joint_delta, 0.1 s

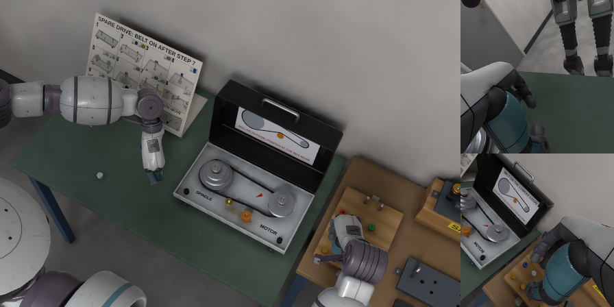R joints 9 54 25 112 70 -88 -11, 523 -542 1124, 0 0 -100, 94 34 0, 34, tips 21 30 153, 34 85 155, 9 85 154. L joints 75 36 -89 88 110 -77 -89, 556 75 893, -3 4 -100, 71 70 0, 17, tips 24 -32 133, 25 -84 135, 9 -55 93. Torso joints 566. Base. Camera -102 -485 2537, 45 20 -87, 48 -88 5

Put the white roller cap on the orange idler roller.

R500500499500499500500501t500500500i500500500m500500500 L488560500527499503460501t500500500i500501500m500500500 B500500500
